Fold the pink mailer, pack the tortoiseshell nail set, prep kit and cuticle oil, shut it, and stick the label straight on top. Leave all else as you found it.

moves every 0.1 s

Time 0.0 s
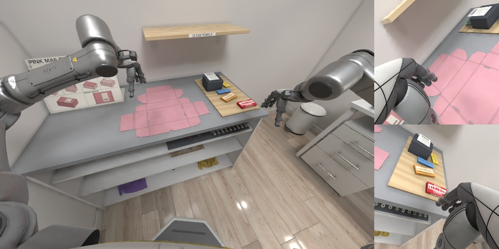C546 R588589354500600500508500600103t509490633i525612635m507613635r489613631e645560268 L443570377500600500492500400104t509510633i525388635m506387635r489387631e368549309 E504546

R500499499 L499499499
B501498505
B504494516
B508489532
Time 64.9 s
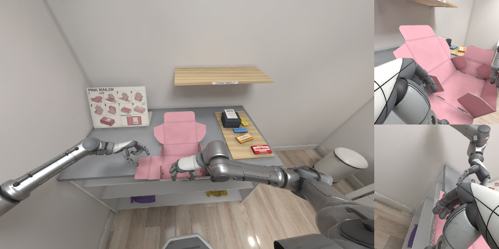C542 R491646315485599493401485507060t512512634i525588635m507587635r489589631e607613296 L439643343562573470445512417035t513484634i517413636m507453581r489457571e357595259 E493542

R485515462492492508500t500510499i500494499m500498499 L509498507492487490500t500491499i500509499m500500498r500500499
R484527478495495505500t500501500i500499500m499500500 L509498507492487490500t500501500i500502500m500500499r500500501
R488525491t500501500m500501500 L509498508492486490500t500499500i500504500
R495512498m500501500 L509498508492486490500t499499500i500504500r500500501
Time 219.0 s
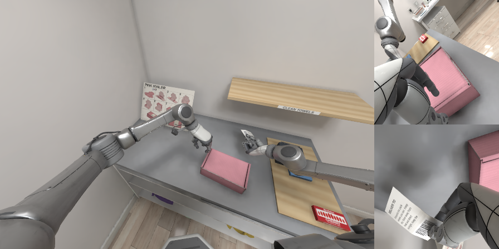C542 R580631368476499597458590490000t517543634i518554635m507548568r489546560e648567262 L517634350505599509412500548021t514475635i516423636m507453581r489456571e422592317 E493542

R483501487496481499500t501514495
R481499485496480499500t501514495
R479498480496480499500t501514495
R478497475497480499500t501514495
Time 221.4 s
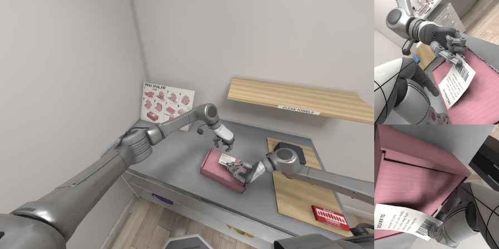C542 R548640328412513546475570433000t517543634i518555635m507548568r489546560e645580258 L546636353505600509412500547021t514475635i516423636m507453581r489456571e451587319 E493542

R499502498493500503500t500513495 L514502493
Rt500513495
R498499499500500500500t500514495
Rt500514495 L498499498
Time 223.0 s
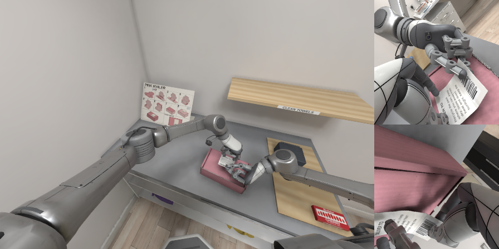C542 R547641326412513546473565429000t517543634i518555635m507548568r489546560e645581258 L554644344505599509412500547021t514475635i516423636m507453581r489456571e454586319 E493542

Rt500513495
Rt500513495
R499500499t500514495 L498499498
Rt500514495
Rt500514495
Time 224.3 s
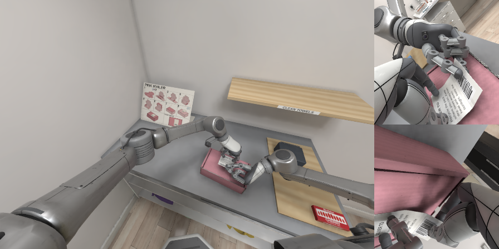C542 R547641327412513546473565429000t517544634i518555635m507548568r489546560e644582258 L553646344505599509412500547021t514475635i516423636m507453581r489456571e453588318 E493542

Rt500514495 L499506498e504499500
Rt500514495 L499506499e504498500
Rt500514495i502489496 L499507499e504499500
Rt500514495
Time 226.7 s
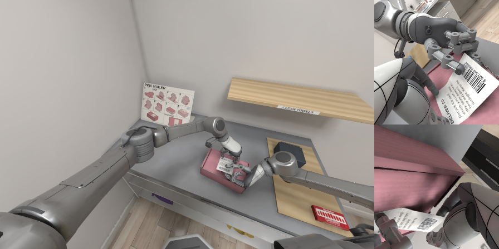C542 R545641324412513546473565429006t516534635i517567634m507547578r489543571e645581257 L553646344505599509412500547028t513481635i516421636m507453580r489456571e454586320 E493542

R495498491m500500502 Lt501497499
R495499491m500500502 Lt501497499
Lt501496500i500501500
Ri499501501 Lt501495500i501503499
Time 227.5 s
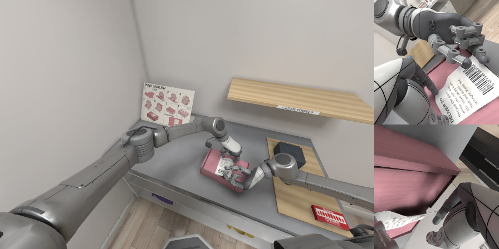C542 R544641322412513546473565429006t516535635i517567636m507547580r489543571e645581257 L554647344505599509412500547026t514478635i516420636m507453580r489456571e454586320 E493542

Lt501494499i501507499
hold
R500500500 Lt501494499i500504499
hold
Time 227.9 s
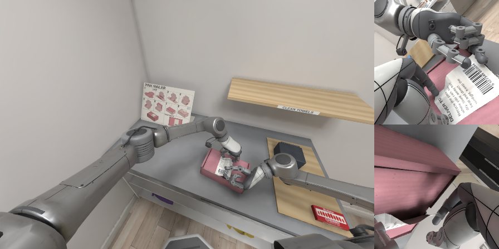C542 R544641322412513546473565429006t516535635i517566635m507547580r489543571e645581257 L553647344505599510412500547023t514477634i516423635m507453580r489456571e454586320 E493542

Lt501493500
Li500503500
R499497498
R500492494 Lt501493499i500501501
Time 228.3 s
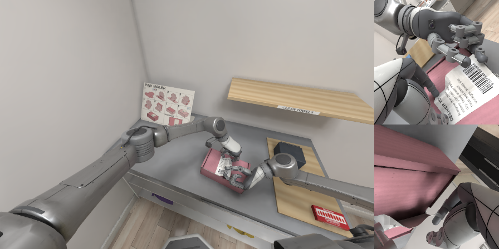C542 R544640321412513546473565429006t516535635i517566635m507547580r489543571e646581257 L553647344504599510412499547021t514476634i516426635m507453580r489456571e454585320 E493542

R500488492 L499503499
R501487491 L499496499i500500501
R500490493 L499489499
R499494495 L499483498t499502500i500498500
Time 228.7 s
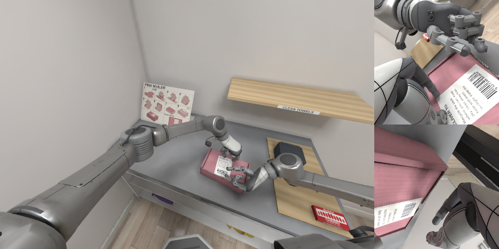C542 R544636318412513546473565429006t516535635i517566635m507547580r489543571e647576254 L553644344505599509412500547014t515470633i516425636m507453580r489456571e453585320 E493542

L499485498t499505501
L499492498
Li500499500
hold
hold
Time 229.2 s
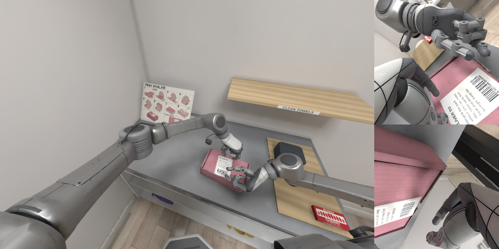C542 R544636318412513546473565429006t516535635i517566635m507547580r489543571e647576254 L553642344505599509412500547020t514475634i517424636m507453580r489456571e452583321 E493542

R507494487t499497500i499503500 L492505496499495498500
R515489475t499493499i499507500 L485509493499491497500
R519485469t498490499i499510500 L486509493499492497500
R518485468t498489499i500512500 L493506495
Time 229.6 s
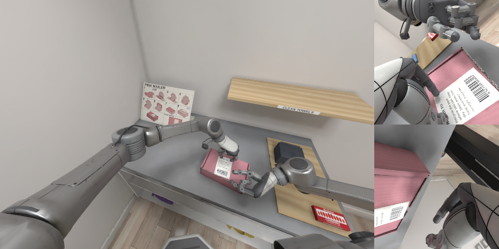C542 R548633311412513546473565429012t515531634i516570635m507547580r489543571e649567247 L550644342507599509408503540020t514475634i517424636m507453580r489456571e445586320 E493542

R519486469t498489500i500512500 L498506498
R520487470t498489500i500511500 L499505500
R520487470 L499503499
R518486469i500504500
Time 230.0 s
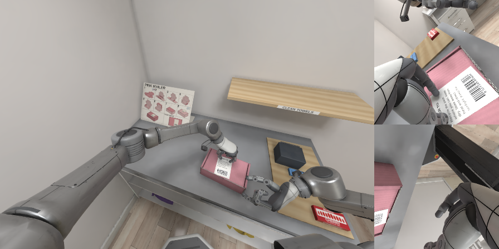C542 R558627298412513546473565429034t513516634i516586635m507547580r489543571e651551237 L549646342508599508408504539020t514475634i517424636m507453580r489456571e445587320 E493542

R518485469
R517486471e496484463
R512491481e497497469 Lt500501500
Re499503485
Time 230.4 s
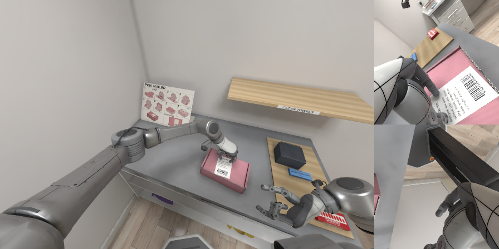C542 R564622287412513546473565429036t513515634i516587635m507547580r489543571e650542225 L549646342508599508408504539020t514475634i517424636m507453580r489456571e445587321 E493542

R501499499
hold
hold
L499500499501500501500t500501500
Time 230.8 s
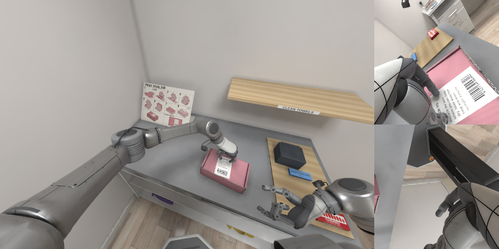C542 R565622287412513546473565429036t513514634i516587635m507547580r489543571e650543224 L549646342507599508408504539020t514475634i517424636m507453580r489456571e445587320 E493542

L500501499501500502500
R499499499 L501501500501501501500t500502500
L502500500500503500500
L503500501500504500500
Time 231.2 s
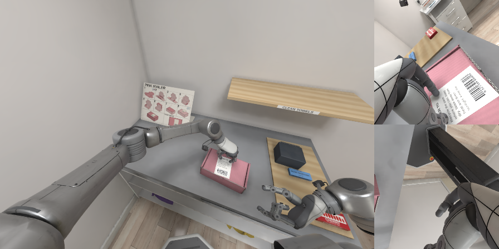C542 R565622287412513546473565429036t513514634i516587635m507547580r489543571e649543224 L549647343506599509408502539021t514475634i517424636m507453580r489456571e446586321 E493542

L504500500500504500500
L503500500500503500500
L503500500500503499500t500499500
L503500500500504499500
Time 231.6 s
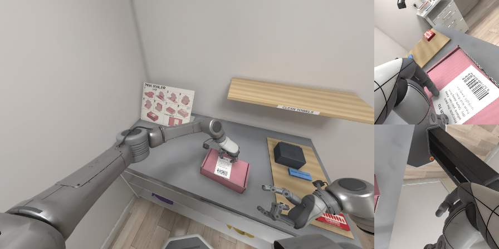C542 R565622287412513546473565429036t513514634i516587635m507547580r489543571e649543224 L551647343506599508410502544022t514477634i517424636m507453580r489456571e449586320 E493542

L503500500501504500500
Lt500498500
hold
Lt500498500
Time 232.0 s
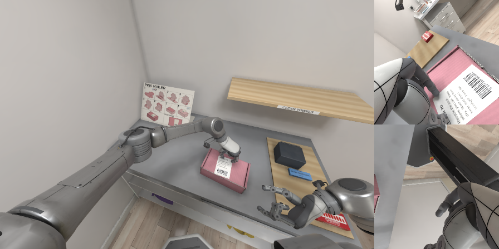C542 R565622287412513546473565429036t513514634i516587635m507547580r489543571e649543224 L552647343506599509412501547022t514476634i517424636m507453580r489456571e451586320 E493542

hold
Lt500498500
L499502499500500500500
L499504499500500501500
Lt500498500
Lt500498500
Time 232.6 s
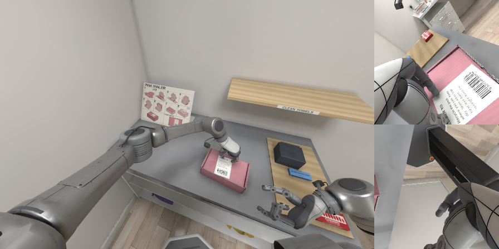C542 R565622287412513546473565429036t513514634i516587635m507547580r489543571e650543224 L552647344505599509412500547021t514476634i516423635m507453580r489456571e452586320 E493542

L500504499500501500500t500497500
L501504499500502500500
L502504499500503500500
L503504499500503500500
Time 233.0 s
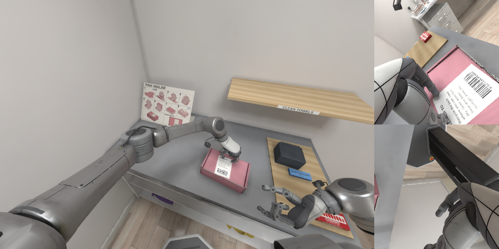C542 R565622288412513546473565429036t513514634i516587635m507547580r489543571e650543224 L553647344505599509413500550021t514476634i517425635m507453580r489456571e454585320 E493542

L503504499500503499500i499499500
L503504499500503499500i499498500
L503504499500503499500t501496500e507498499
L503504500t501495500i500498500e507496500
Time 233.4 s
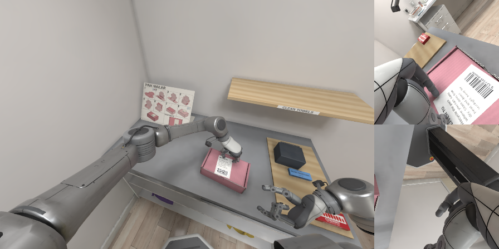C542 R565622288412513546473565429036t513514634i516587635m507547580r489543571e650543225 L554647343505599509415499552022t514477634i516424635m507453580r489456571e456585320 E493542

L502504500500502499500
Lt501495499
Lt501495499
hold
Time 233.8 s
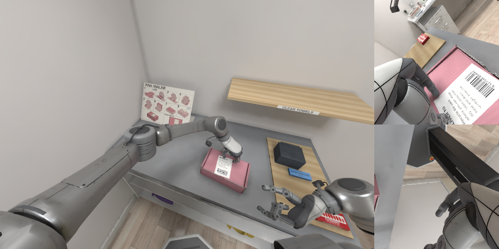C542 R565622288412513546473565429036t513514634i516587635m507547580r489543571e650543225 L554647344505599509415499553022t514476634i516423635m507453580r489456571e457583320 E493542

L500502499
L499495498500497499500
L496488495500494499500i499499501
L483487482500489499500t500499500
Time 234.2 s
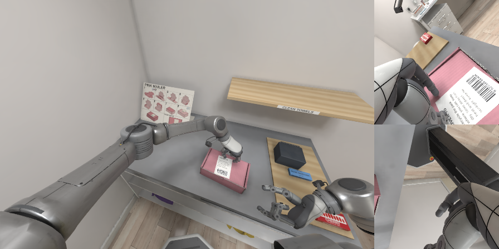C542 R565622287412513546473565429036t513514634i516587635m507547580r489543571e649543224 L553644342505599510412500548018t515472634i516422636m507453580r489456571e453582321 E493542

L471493470500487500500t499503500i500501500
L476502474499491499500
L490508488499496499500
L499512497
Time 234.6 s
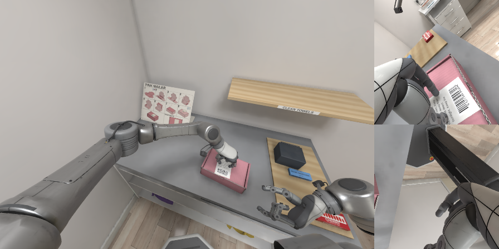C542 R565622287412513546473565429036t513514634i516587635m507547580r489543571e650543224 L546646335505599510408500538020t514475634i516423635m507453580r489456571e441581323 E493542

L501511500
L500506499
L498502500
L498494500
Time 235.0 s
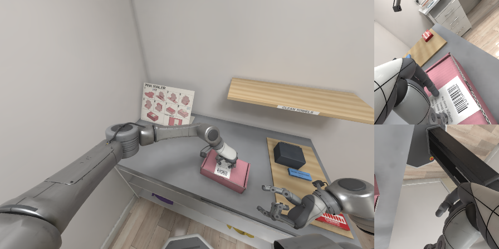C542 R565622287412513546473565429036t513514634i516587635m507547580r489543571e650543224 L546647335505599509408501538020t514475634i516424635m507453580r489456571e440583323 E493542

L497486497t500501501
L492486481
L486494466
L488503472
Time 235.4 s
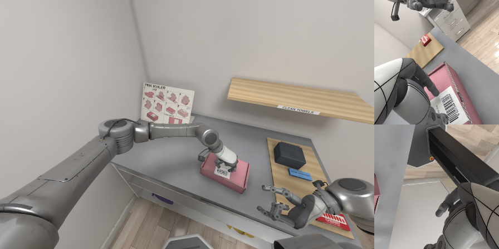C542 R565622287412513546473565429036t513514634i516587635m507547580r489543571e649543224 L542644326505599510408500538021t514476635i516423635m507453580r489456571e436579324 E493542

L494508488
L498512498
L500512500
L500507499
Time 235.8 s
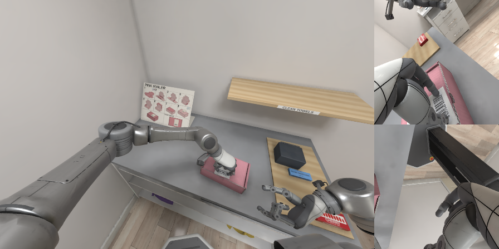C542 R565622287412513546473565429036t513514634i516587635m507547580r489543571e650543224 L542647325504599510408500538022t514477635i516424635m507453580r489456571e435581323 E493542

hold
Lt500498499
hold
hold
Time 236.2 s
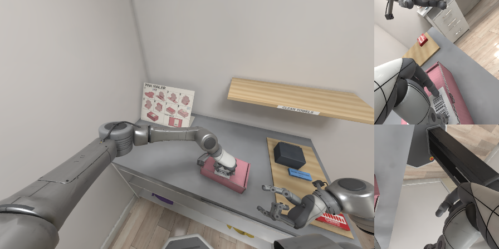C542 R565622287412513546473565429036t513514634i516587635m507547580r489543571e650543224 L542647325505599510408501538021t514476634i516424635m507453580r489456571e435581323 E493542

hold
L498491499t500501500i500496501
L496479500t499505500i500491500
L488471504500501500500t498509500i500490500
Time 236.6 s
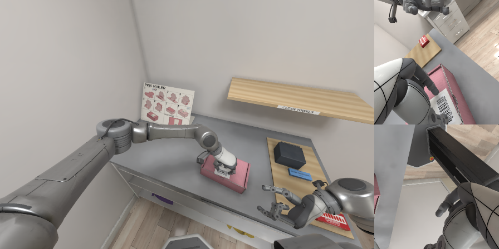C542 R565622287412513546473565429036t513514634i516587635m507547580r489543571e649543224 L542644325505599510408501538024t514476634i516420636m507453580r489456571e434579324 E493542

L477471509500502500500t498511500i500490500
L466474513500503500500i500494500
L460477515500504500500
L458478517500504501500
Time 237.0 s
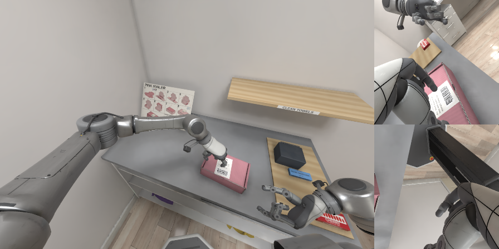C542 R565622287412513546473565429036t513514634i516587635m507547580r489543571e650543224 L530633331505599510409501542039t512487634i516411635m507453580r489456571e422573324 E493542

L459478517500504501500
L459478517500504500500
L461480515499504500500
L474487510
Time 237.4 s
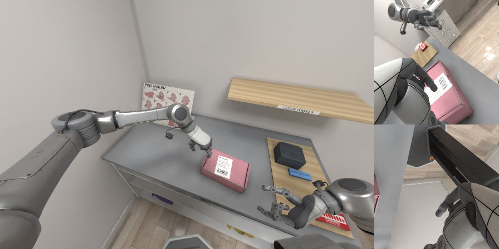C542 R565622287412513546473565429036t513514634i516587635m507547580r489543571e650543224 L512624339506599509412501547039t512488634i516411635m507453580r489456571e409569322 E493542

hold
hold
hold
hold
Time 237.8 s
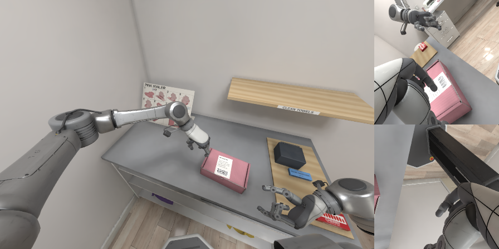C542 R565622287412513546473565429036t513514634i516587635m507547580r489543571e649543224 L511623339505599509412500548039t512487634i516410635m507453580r489456571e408568322 E493542

hold
hold
hold
hold
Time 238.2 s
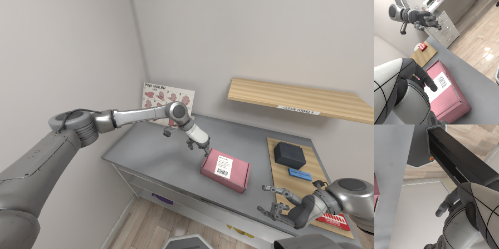C542 R565622287412513546473565429036t513514634i516587635m507547580r489543571e650543224 L511623339505599509412500548039t512487634i516410635m507453580r489456571e408568322 E493542

hold
hold
hold
hold
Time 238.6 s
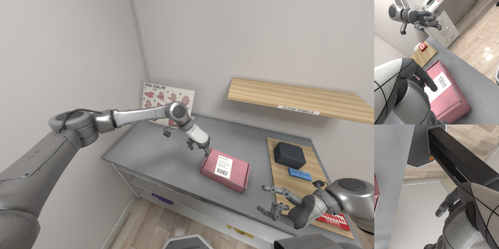C542 R565622287412513546473565429036t513514634i516587635m507547580r489543571e650543224 L511623339505599509412500548039t512488634i516410635m507453580r489456571e408568322 E493542

hold
hold
hold
hold
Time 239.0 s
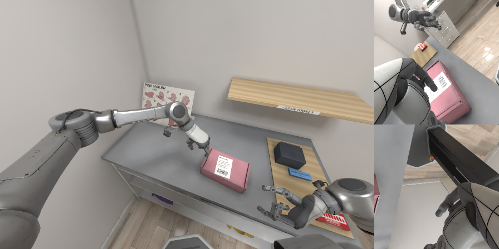C542 R565622287412513546473565429036t513514634i516587635m507547580r489543571e650543224 L511623339505599509412500548039t512488634i516410635m507453580r489456571e408568322 E493542

done
